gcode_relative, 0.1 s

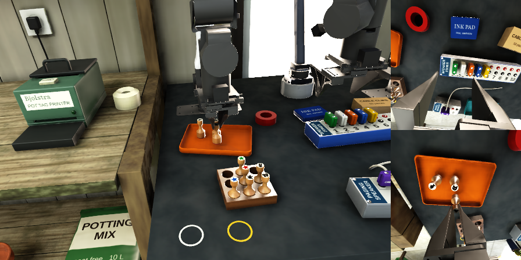R 280 -299 67, 10 2 -99, -6 100 2, 13. L 268 -28 121, -2 2 -100, 1 100 2, 75. Camera 808 -351 369, -86 1 -51, 5 100 -7

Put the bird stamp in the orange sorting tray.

T1 G91 G1 X-1.2 Y-0.2 Z-5.1 A0.0 B0.0 C0.0 S2.5
